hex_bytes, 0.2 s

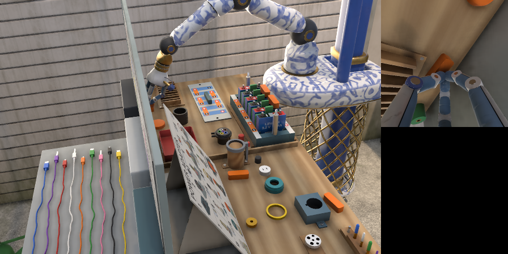R -211 803 1454, -39 92 -7, -91 -39 -16, 0, tips 0 -6 146, 6 5 147, -7 5 147. Base. Camera 838, -3 54 84, 100 5 0

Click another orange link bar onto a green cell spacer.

8AC7DD7EA800800800FFF8008437D77B57D57CA84C7CF7CB800800800
